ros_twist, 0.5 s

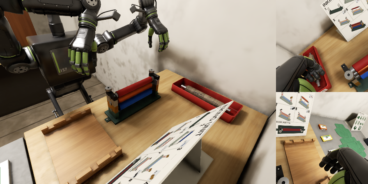R 401 -10 1082, 0 0 -100, 62 -79 0, 56, tips 15 12 124, 21 82 125, 4 82 125, -13 82 121, -28 85 109. L 401 358 1087, -1 1 -100, -100 1 1, 55, tips 15 -12 124, 21 -82 125, 4 -82 125, -13 -82 122, -27 -85 109. Base. Camera 867 -193 1321, -59 55 -60, 67 75 3

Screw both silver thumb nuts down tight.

finished: true
